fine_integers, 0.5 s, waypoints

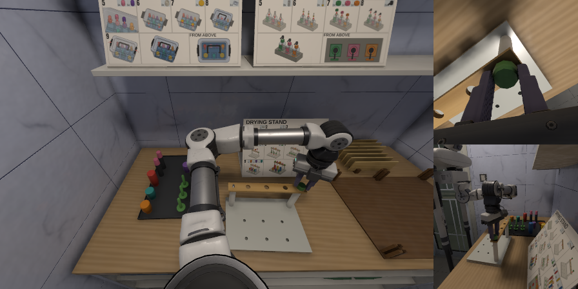R 573 -317 176, 0 0 -100, -43 -90 0, 29. Base. Camera 255 -1 640, 76 -1 -65, -1 -100 0
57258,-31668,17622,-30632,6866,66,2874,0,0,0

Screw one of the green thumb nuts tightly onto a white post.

57167,-31729,17608,-23599,20716,14,1837,-10,5,0
